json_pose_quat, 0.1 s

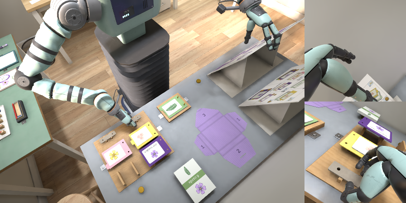R 325 -240 15, 0 35 -94, 100 0 0, 19, tips 14 17 90, 14 61 92, 5 36 62. L 525 209 391, 43 -6 -90, -89 14 -43, 81, tips 13 10 103, 18 -89 104, 3 -89 105. Base. Camera 714 -304 819, -45 22 -86, 57 82 -9
{"right": {"position": [0.325, -0.240, 0.015], "rotation": [0.126, -0.694, -0.697, -0.128], "gripper": 0.019, "thumb": [0.014, 0.017, 0.090], "index": [0.014, 0.061, 0.092], "middle": [0.005, 0.036, 0.062]}, "left": {"position": [0.525, 0.209, 0.391], "rotation": [0.146, -0.636, 0.739, -0.167], "gripper": 0.081, "thumb": [0.013, 0.010, 0.103], "index": [0.018, -0.089, 0.104], "middle": [0.003, -0.089, 0.105]}, "base": [0.000, 0.000, 0.000]}

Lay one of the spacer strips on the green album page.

{"right": {"position": [0.325, -0.240, 0.011], "gripper": 0.020, "index": [0.014, 0.062, 0.092], "middle": [0.005, 0.037, 0.063]}, "left": {"position": [0.524, 0.209, 0.391]}}
